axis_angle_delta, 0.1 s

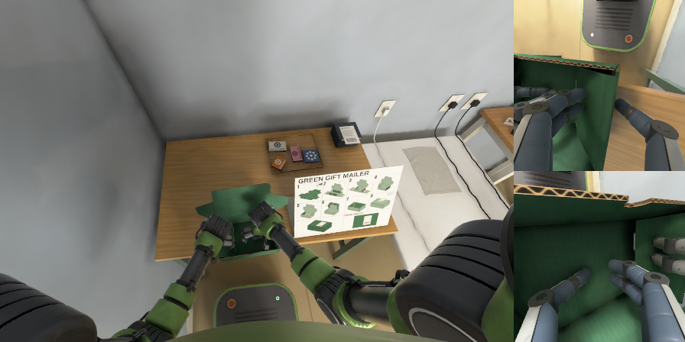R 365 -6 28, -5 48 -87, -4 87 49, 25, tips 0 -21 145, 12 21 146, -12 21 147. L 336 107 54, 3 -25 -97, -5 97 -25, 41, tips 0 30 145, 12 -27 146, -12 -30 146. Base. Camera 95 -6 1023, 51 -5 -86, -10 -99 0

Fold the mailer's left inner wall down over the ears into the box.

right position: -0.2 -0.2 -1.0; rotation: 0.18 0.98 0.11 0.4; gripper: 5.4; thumb: 0.0 -3.0 0.4; index: 0.0 -0.1 0.0; middle: 0.0 0.0 0.0
left position: -0.3 0.3 -1.2; rotation: 0.95 -0.28 0.10 5.3; gripper: 3.4; thumb: 0.0 -0.5 0.0; index: 0.0 0.5 0.0; middle: 0.0 0.3 0.0
